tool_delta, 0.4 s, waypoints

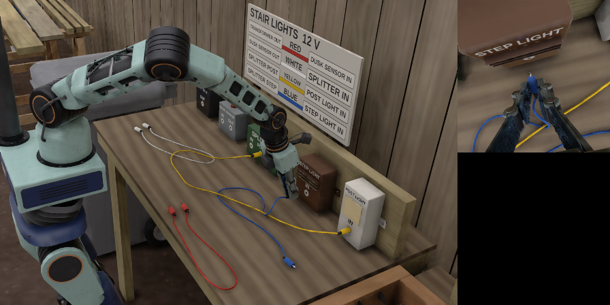R 208 872 1266, 30 94 18, 49 1 -87, 13. Base. Camera 1778, 2 51 86, 100 -3 0

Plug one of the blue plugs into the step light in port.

R519504510500500501487 B500500500
